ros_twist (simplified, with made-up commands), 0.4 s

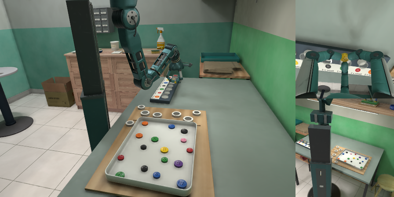R 404 184 76, 0 -1 -100, -75 -66 1, 19, tips 0 -17 137, 15 9 137, -15 9 137. Base. Camera -19 -975 509, 17 90 -41, 98 -21 -4

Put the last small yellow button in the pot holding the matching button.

twist: {linear: {x: 0.063, y: 0.235, z: 0.000}, angular: {x: 0.01, y: 0.01, z: 0.34}}
gripper: {position: 0.004}
thumb: {thumb_x: 0.000, thumb_y: 0.000, thumb_z: 0.000}
index: {index_x: -0.001, index_y: -0.003, index_z: -0.001}
middle: {middle_x: 0.001, middle_y: -0.003, middle_z: -0.001}
cmd_vel: {linear: {x: 0.000, y: 0.000}, angular: {z: 0.000}}
